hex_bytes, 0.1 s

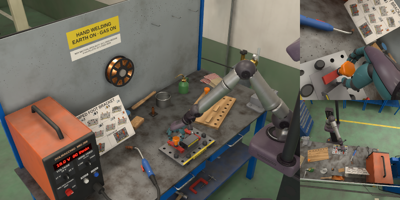R 101 1228 1370, 1 100 1, -98 1 20, 46, tips 15 16 124, 24 76 125, 6 77 125, -10 40 66, -22 39 59. Base. Camera 1332, -3 57 82, 100 5 0

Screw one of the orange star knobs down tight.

7F97FE8008047FC6AC860800800800800800800800800800800800800800800800800800800
